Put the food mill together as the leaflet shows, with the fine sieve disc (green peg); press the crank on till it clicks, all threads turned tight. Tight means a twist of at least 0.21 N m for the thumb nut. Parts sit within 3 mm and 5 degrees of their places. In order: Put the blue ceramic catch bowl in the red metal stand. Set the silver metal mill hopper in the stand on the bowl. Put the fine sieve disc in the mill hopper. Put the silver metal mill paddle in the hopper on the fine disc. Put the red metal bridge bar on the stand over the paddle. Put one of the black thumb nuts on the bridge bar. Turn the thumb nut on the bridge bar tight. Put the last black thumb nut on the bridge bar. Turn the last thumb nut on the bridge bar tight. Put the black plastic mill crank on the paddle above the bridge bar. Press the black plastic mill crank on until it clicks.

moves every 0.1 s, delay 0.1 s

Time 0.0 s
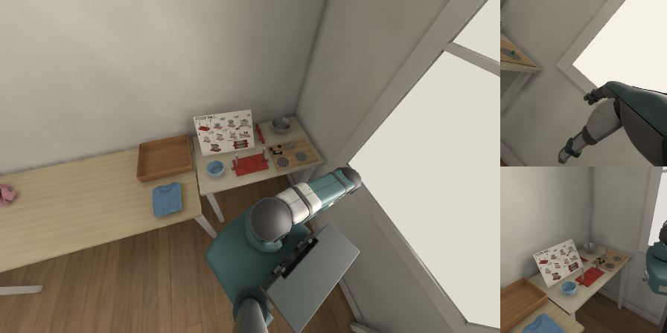C556 R574732325540588526579453539096t515488623i521606624m504606625e586636327 E460556

hold
R494503507497496503500
R485507519492489507500
R471510528487481511500
R457512534483474512500
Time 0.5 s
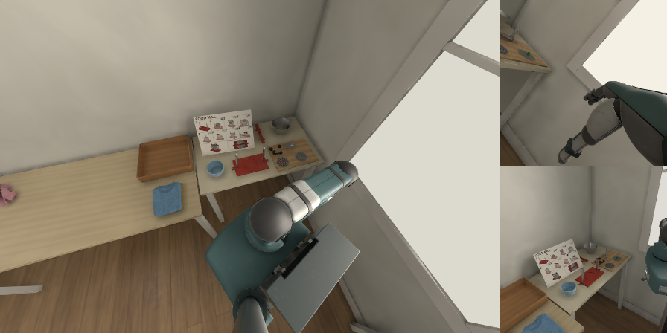C556 R569734330531592523577462551096t515488623i521606624m504606625e584633333 E460556

R446511532482469511500
R439508526482467509500
R434505519482465507500
R432502514484463504500
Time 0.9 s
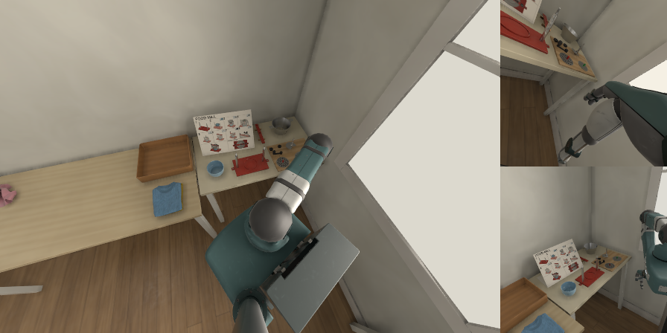C556 R545739341510599506548490587096t515488623i521606624m504606625e564622356 E460556

R430498508486462502500
R429495503487461500500t500501500i500499500m500499500
R428492498489460499500t500512501i500488501m500488500
R428489495491459498500t500511501i500486501
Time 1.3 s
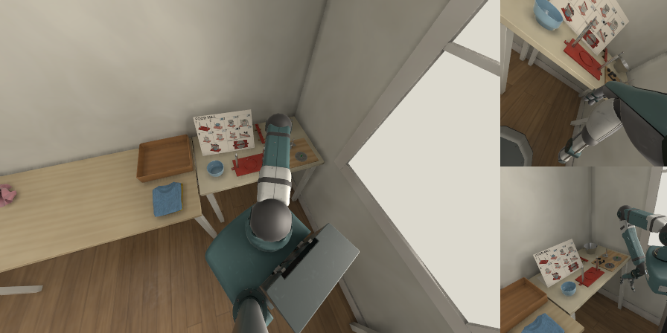C556 R516738343511599490493511599096t515489623i521604625m504605625e526612371 E460556

R429487491492459497500t500514501i500487500m500488500
R430484487494460496500t500513500i500488500m500488500
R431482484495462496500t500512500i500488500m500488500
R432480481496464496500t500512500i500488500m500488500
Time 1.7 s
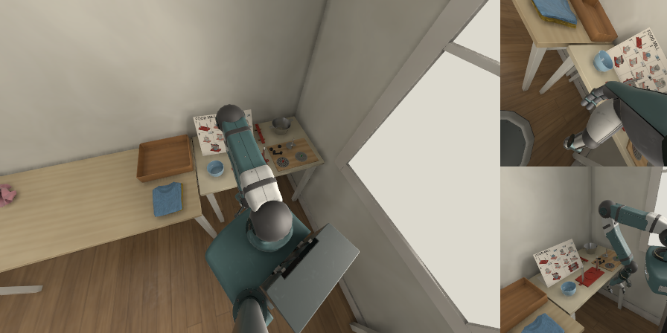C556 R488732340524597490440523576066t515507625i521586625m504588625e484597365 E460556

R433477478498466497500t500511500i500488500m500488500
R435475476499468497500t500510500i500495500m500488500
R437474475499471497500t500508500i500495500m500495500
R438472474499473497500t500503500i500497500m500496500
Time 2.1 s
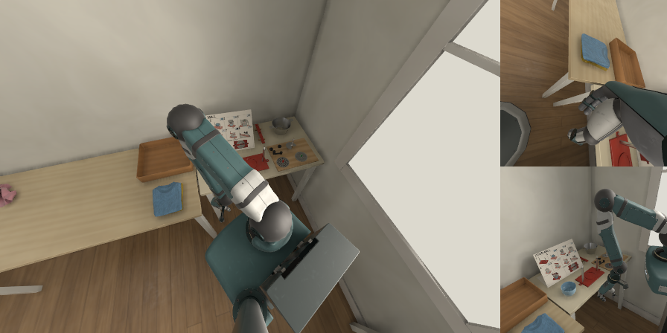C556 R461722332532595501412530538039t515519625i521574625m504573625e458579340 E460556

R440471472500475498500t500499500i500499500m500499500
R441469471501477498500t501509498i500493499m500495499
R443467471501479499500t500502500i500499500m500499500
R444465470501480499500t501510498i500493499m500497499
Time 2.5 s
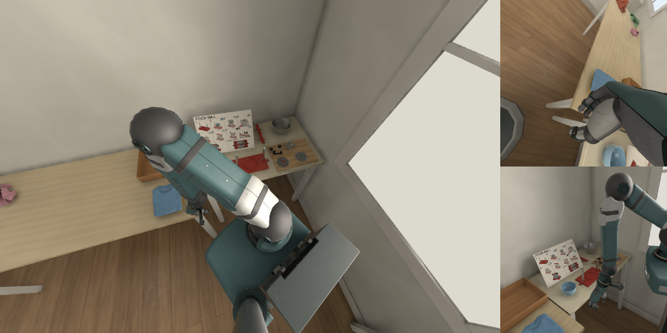C556 R437709321534593513406533504030t516525624i521569625m504570625e453564316 E460556

R447465469501482499500t499497500i500503500m500501500
R448463468501483500500
R451462468501484501500t499495501
R453461468501485501500
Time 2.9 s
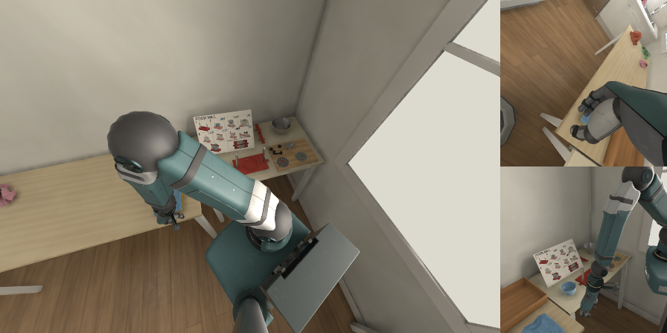C556 R414693309530592524409535479031t515524624i521570625m504570625e457554301 E460556

R455460468501486501500
R456459468501487501500
R462462471501488501500
R470468476501491501500
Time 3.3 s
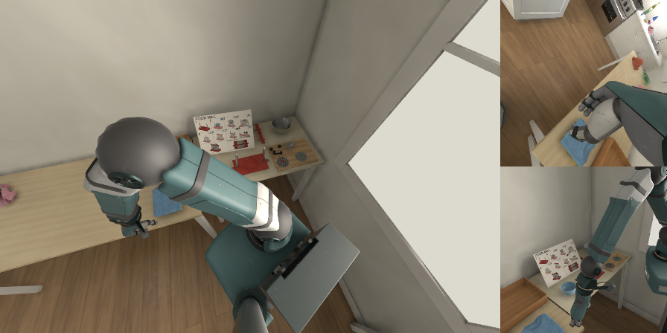C556 R394676297523592532414535461033t515523624i521571625m504571625e461549291 E460556

R482479484501494501500
R493491493
R499498498
hold
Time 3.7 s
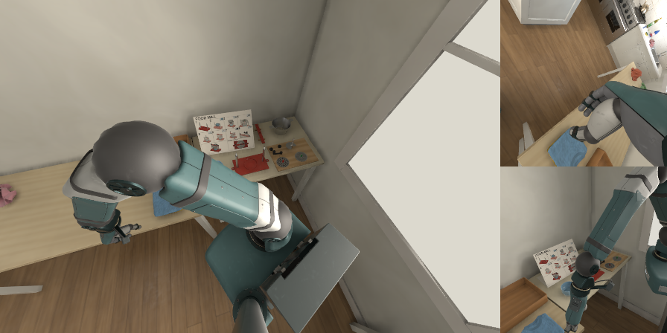C556 R388668291520592534417534455033t515523624i521571625m504571625e463548288 E460556

hold
B500500496
B500500487
B499500473
R500500502 B499500460
